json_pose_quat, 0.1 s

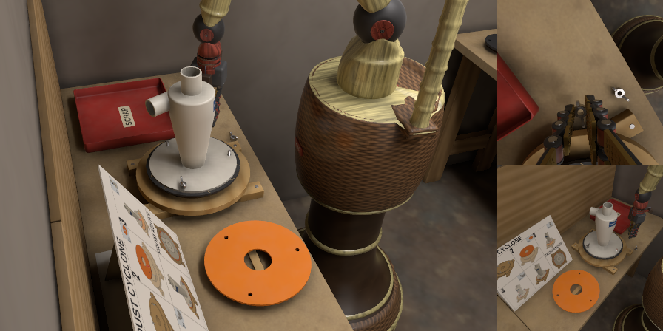R 436 -130 75, 0 0 -100, -91 42 0, 15. Camera 672 1126 992, -21 -73 -65, -97 24 5
{"arm": {"position": [0.436, -0.130, 0.075], "rotation": [0.002, -0.536, 0.844, 0.000], "gripper": 0.015}}

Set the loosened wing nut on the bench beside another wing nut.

{"arm": {"position": [0.433, -0.130, 0.040], "rotation": [0.000, -0.540, 0.842, -0.001], "gripper": 0.000}}
